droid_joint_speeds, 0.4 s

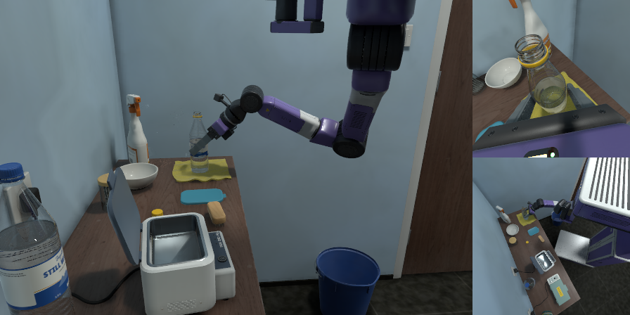R joints 69 37 -87 120 -148 70 13, 867 51 93, 66 31 -68, 42 -91 -1, 75. Torso joints 433. Camera -13 877 501, 61 -71 -35, -76 -65 -1

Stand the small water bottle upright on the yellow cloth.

[0.02, 0.00, 0.00, 0.02, 0.01, 0.01, 0.00, 0.09, 0.000]
